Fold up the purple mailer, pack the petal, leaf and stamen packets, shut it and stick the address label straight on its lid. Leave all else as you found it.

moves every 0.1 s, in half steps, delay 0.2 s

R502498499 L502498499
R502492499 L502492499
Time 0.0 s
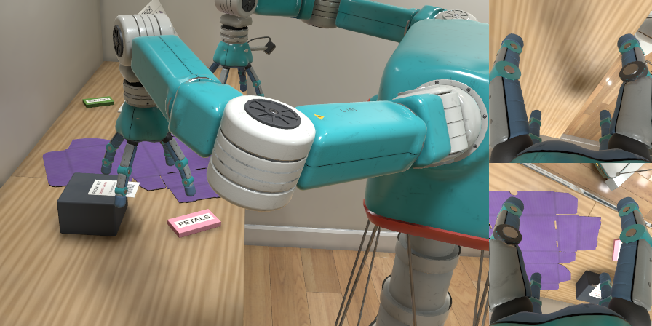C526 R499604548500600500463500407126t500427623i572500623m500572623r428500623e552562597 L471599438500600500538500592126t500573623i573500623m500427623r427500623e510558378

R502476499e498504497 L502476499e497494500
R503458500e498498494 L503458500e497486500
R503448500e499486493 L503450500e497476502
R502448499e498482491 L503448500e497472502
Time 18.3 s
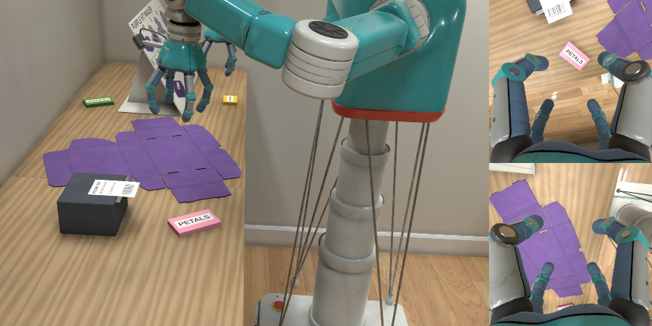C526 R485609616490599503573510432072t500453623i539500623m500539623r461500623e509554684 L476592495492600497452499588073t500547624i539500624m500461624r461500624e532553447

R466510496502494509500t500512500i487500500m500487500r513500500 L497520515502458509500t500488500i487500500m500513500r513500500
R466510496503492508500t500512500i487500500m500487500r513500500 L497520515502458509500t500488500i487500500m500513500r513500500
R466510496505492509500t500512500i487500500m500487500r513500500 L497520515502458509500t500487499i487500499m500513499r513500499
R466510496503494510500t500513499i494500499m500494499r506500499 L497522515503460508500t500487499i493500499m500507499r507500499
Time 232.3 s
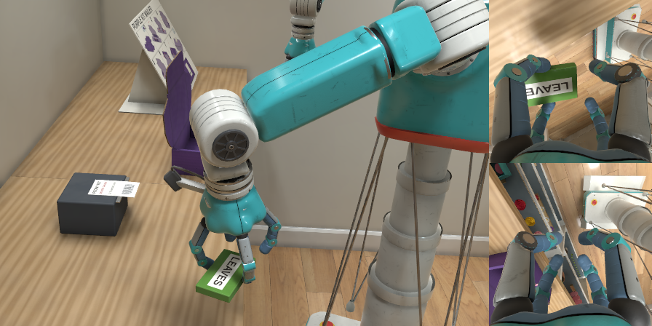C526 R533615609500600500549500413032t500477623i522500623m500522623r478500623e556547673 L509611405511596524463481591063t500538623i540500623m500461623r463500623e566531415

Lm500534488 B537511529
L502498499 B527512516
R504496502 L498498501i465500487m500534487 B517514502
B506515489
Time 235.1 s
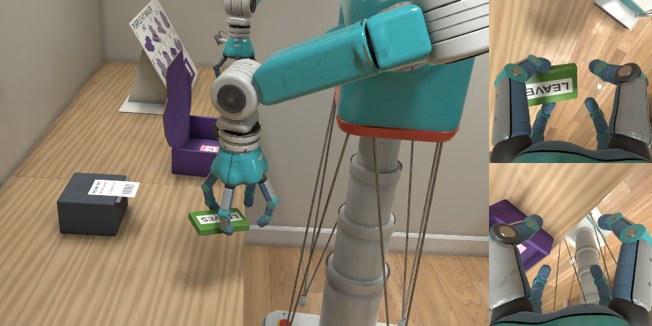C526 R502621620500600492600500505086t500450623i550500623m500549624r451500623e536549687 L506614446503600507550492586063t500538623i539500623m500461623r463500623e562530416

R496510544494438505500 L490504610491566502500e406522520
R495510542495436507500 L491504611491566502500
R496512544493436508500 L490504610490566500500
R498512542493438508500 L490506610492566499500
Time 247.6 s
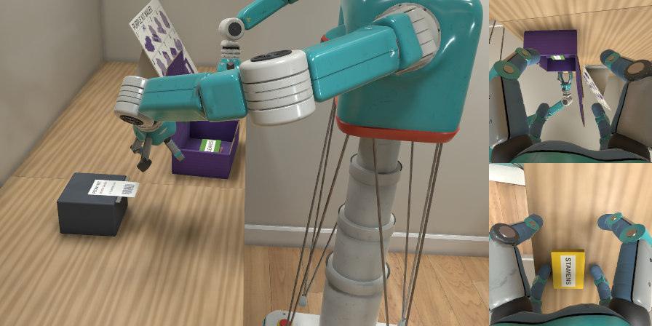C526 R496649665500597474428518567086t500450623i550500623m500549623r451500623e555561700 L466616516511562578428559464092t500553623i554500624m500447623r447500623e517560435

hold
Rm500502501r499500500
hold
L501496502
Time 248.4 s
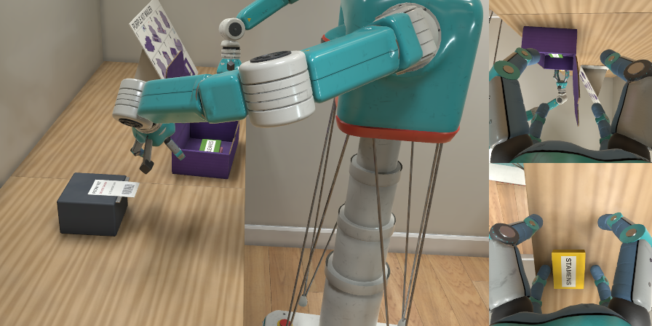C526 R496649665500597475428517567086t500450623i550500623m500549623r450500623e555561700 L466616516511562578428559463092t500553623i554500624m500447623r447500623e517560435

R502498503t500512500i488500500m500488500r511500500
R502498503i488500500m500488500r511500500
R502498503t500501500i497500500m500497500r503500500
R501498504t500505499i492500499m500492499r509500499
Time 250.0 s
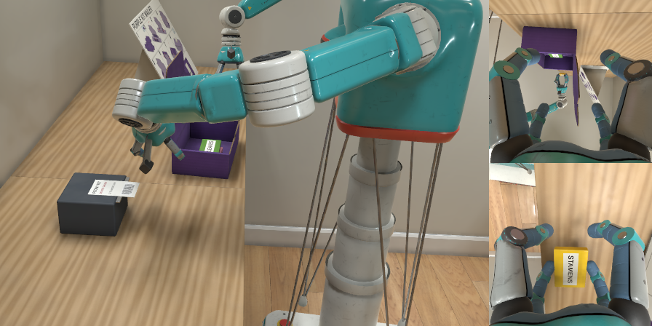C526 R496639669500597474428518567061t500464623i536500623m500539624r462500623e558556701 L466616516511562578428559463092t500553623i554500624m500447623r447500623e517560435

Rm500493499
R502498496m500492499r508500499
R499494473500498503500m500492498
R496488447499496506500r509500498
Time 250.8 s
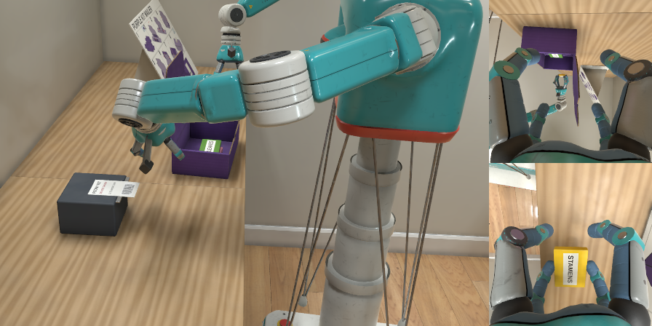C526 R495637656498596473425516564060t500464623i536500623m500538623r462500623e554556699 L466616516511562578428559463092t500553623i554500624m500447623r447500623e517560435

R491480398e455508475
R491480398498502501500r511500498
R489482399500504500500m500489498
R488482397499506498500
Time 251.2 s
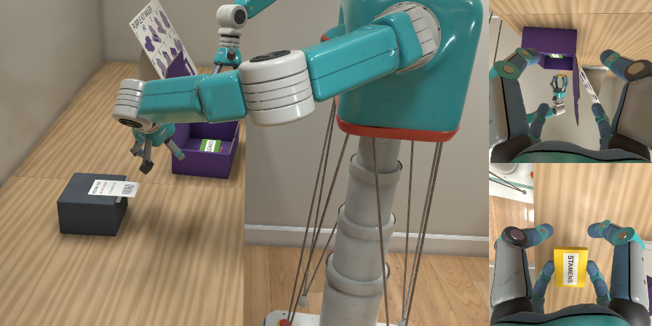C526 R493633633495596471423514562060t500464623i536500623m500538623r462500623e544557693 L466616516511562578428559463092t500553623i554500624m500447623r447500623e517560435

R488482400499508496500
R488484400498510494500m500488497r512500498
R488486400499510493500
R488488400501510494500
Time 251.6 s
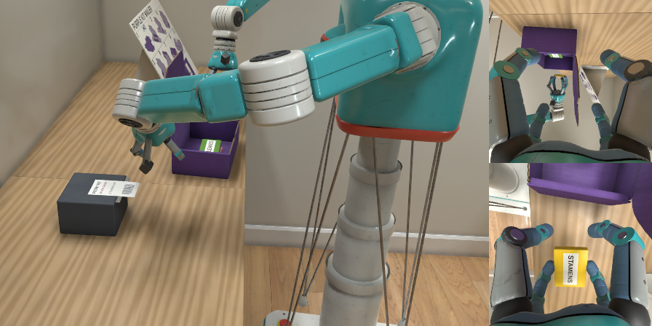C526 R490630611496595470427517566060t500464623i536500623m500538623r463500623e531560682 L466616516511562578428559463092t500553623i554500624m500447623r447500623e517560435

R489492399502508496500m500488497r513500497e445502421
R490496396502508499500
R490500396504508499500m500487497
R491504401504506499500r514500497
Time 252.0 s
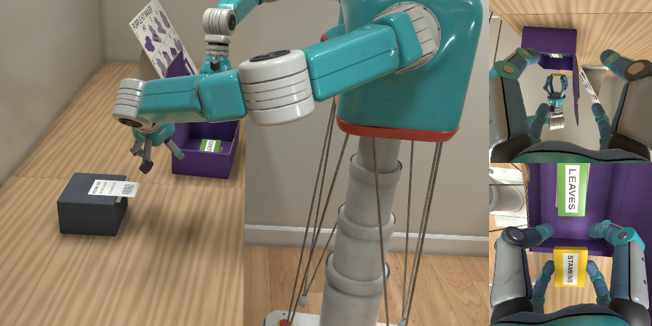C526 R487628588498596471432520571059t500464623i536500623m500537623r462500623e519561664 L466616516511562578428559463092t500553623i554500624m500447623r447500623e517560435

R494504418503506500500
R496502437503504500500
R498500466
R500498490500502500500m500486497r515500496
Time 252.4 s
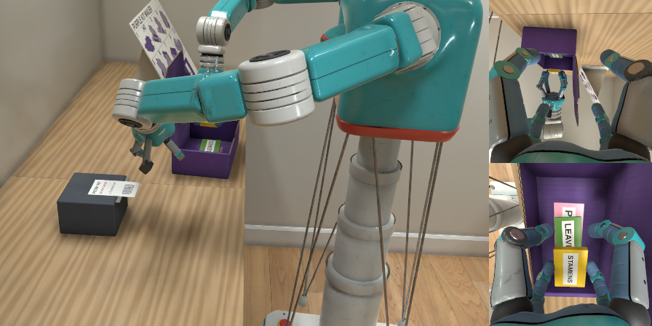C526 R485629568498597474436518574059t500464623i536500623m500537623r463500623e512563647 L466616516511562578428559463092t500553623i554500624m500447623r447500623e517560435

hold
hold
Rr515500496
Rm500485497
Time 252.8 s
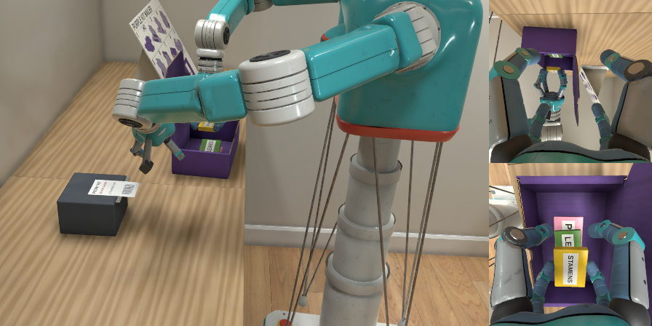C526 R485630566498597474437518575059t500464623i536500623m500537623r463500623e512563645 L466616516511562578428559463092t500553623i554500624m500447623r447500623e517560435

R503510500r516500497
R503532498
R505544496m500484497
R505544496r516500496
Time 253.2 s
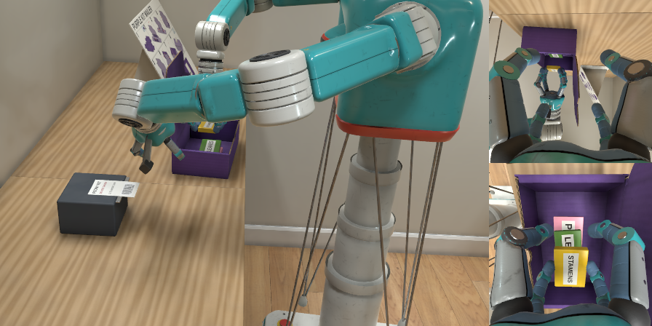C526 R485633566497597474437518575060t500464623i536500623m500537623r463500623e512565645 L466616516511562578428559463092t500553623i554500624m500447623r447500623e517560435

R503536500
R503528500m500483496
R502516499
hold
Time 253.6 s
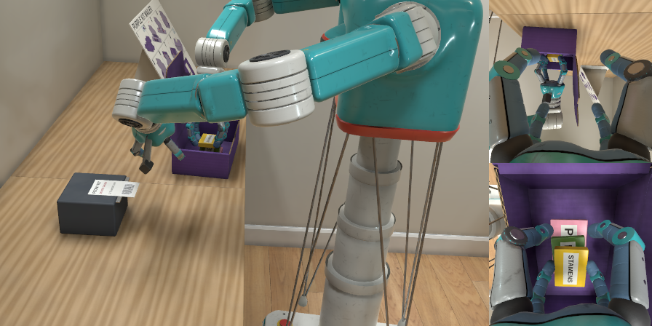C526 R485642565498597474437518575060t500464623i536500623m500537624r463500623e513570643 L466616516511562578428559463092t500553623i554500624m500447623r447500623e517560435

hold
R503498500m500482495r517500495
hold
Rt500492500i508500500m500491497r508500497
R502496499t500484500i516500500m500500499r499500499
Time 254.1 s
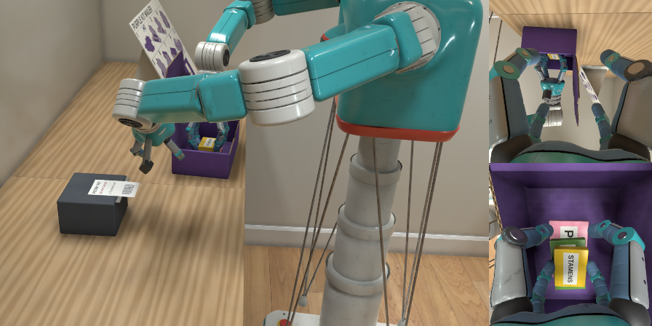C526 R485643565497597474437518575059t500464623i536500623m500537623r464500623e513571643 L466616516511562578428559463092t500553623i554500624m500447623r447500623e517560435

Rt500486500m500503499r496500499
Ri509500500m500505500r495500500
Rm500506500r494500500
Rm500507500r493500500
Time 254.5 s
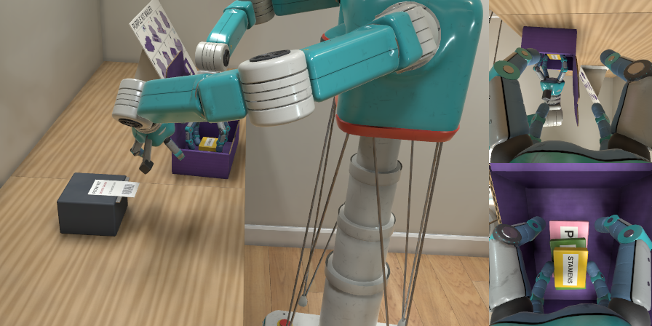C526 R485643565497597474437518575076t500450623i549500623m500540623r460500623e513571643 L466616516511562578428559463092t500553623i554500624m500447623r447500623e517560435

Rm500508500r492500500
Rm500507500
Rr496500500
hold
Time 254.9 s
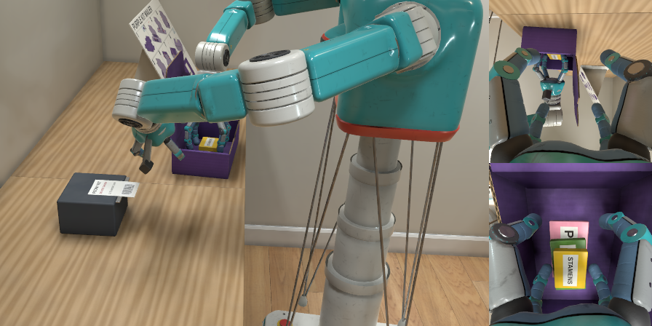C526 R485643565497597474437518575085t500449623i551500623m500548623r452500623e513571643 L466616516511562578428559463092t500553623i554500624m500447623r447500623e517560435

hold
R500496497
R501496494
R501496494
R502496496
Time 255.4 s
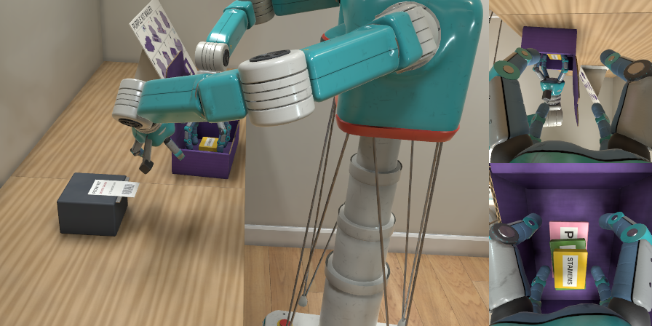C526 R485643565498597474437518575088t500449623i551500623m500551623r450500623e513571642 L466616516511562578428559463092t500553623i554500624m500447623r447500623e517560435

R502496496
R500496497
hold
hold
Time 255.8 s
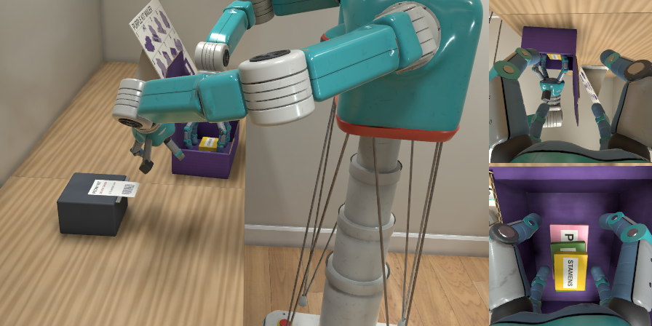C526 R485642564498597474437518575088t500449623i551500623m500551623r450500623e513571642 L466616516511562578428559463092t500553623i554500624m500447623r447500623e517560435

hold
R502480499
R502462499
R502450499
R503454500
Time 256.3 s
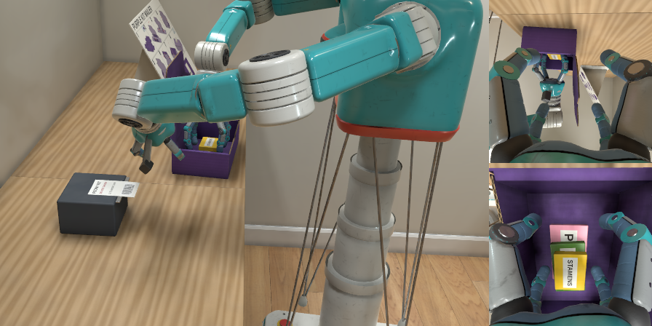C526 R485640564497597474437518575088t500449623i551500623m500551623r450500623e513569642 L466616516511562578428559463092t500553623i554500624m500447623r447500623e517560435

R501468502
hold
hold
hold
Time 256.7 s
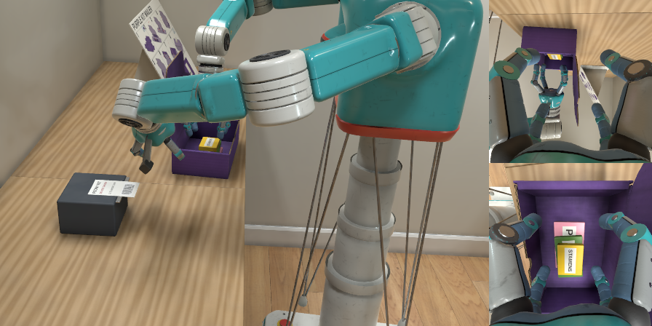C526 R485632564497597474437518575088t500449623i551500623m500551623r449500623e512565643 L466616516511562578428559463092t500553623i554500624m500447623r447500623e517560435

R514486504501522494500t500509500i491500500m500491500r509500500 L501498504t500492500i493500500m500509500r508500500
R525476509502544486500t500513500i488500500m500487500r513500500 L499498506t500488500i489500500m500512500r512500500
R529476511502554483500i488500500 L501498504i489500500m500512500r512500500
R531486511501556482500t500505499i491500499m500490499r510500499 L501500504t500494500i489500500m500505500r505500500
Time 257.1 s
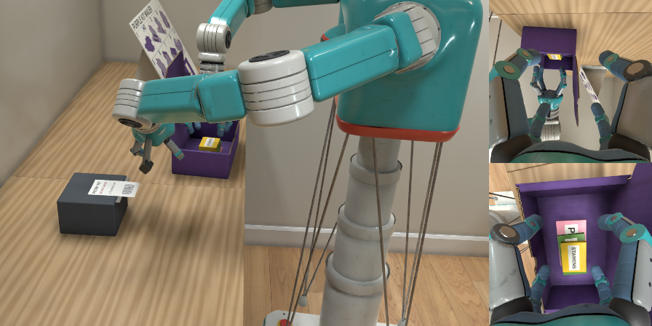C526 R487630565498597475451521584075t500456624i545500623m500544623r456500623e512564645 L466616517511562578428559463079t500546623i548500624m500454623r453500623e516560436

R530490512502556480500t500502500i498500500m500498500r502500500 L501500504t500496500i495500500m500505500r505500500
R530490512504556482500t500507499i491500499m500491499r509500499 L501500504t500499500i499500500m500501500r501500500
R527492509505558483500t500501500i500500501m500501501r499500501 L501500504t500495499i493500498m500509499r509500498
R525494509506560482500i501500500 L501500504t500498500i498500500m500502500r502500500
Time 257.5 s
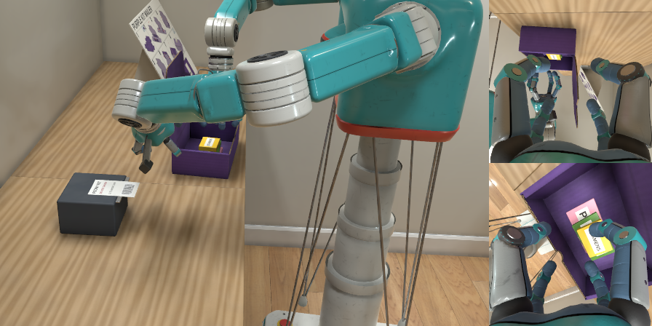C526 R494628567502597476493524597060t500463623i537500623m500536623r464500622e513563648 L466617518511562578428559463066t500539623i540500624m500460623r460500623e516561436

R522496508508558484500 L499498506t500495500i492500499m500507499r507500499
R519496508508558484500i502500500e500494503 L501498507t500501501i501500501m500498501r498500501
R515496506509558485500 L501500507i502500500
R511498504511558489500 L501502507t500502500i503500500
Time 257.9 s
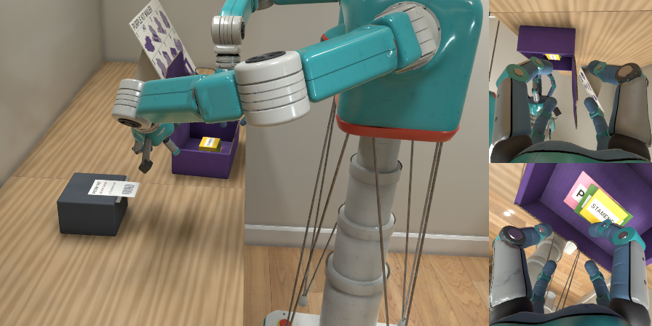C526 R498627569505598479538517591061t500463623i537500623m500537623r463500623e513563649 L465617519511562578428559463057t500536623i535500623m500465623r465500623e515561437

R508500501511558489500 L499500506
R508500501511558489500 L499500506
R506500501513558490500 L499500506
R503502500514558492500 L501500507
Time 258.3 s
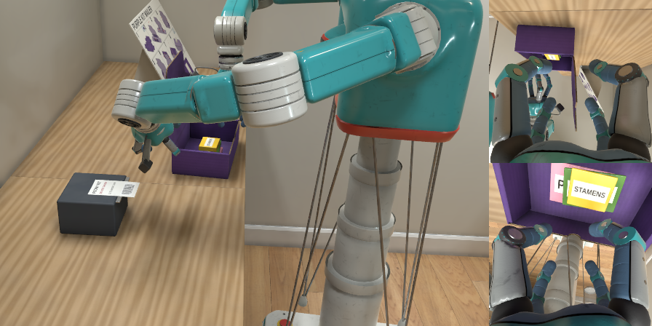C526 R500628570506599485574506567061t500463623i538500623m500538623r463500623e513562648 L465618521511562578428559463062t500538623i538500623m500462624r462500623e514562438

R500504500515558490500 L501500507500502500500
R500504500514558492500 L499500506
R497502500515558493500 L499500506
R497502500514558492500 L502500506
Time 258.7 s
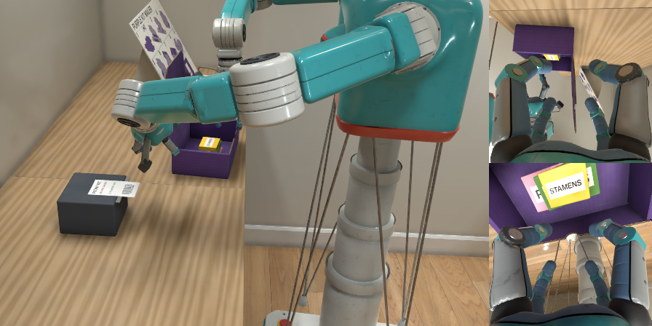C526 R500629570508599492596494528061t500463623i538500623m500538623r463500623e512562644 L465618522512562578428559464062t500538623i538500623m500462624r462500623e513562439

R496502501512558493500 L501500504
R494504499512558493500 L501500504
R493502501513558490500 L501500504
R490502500511558489500 L501498504
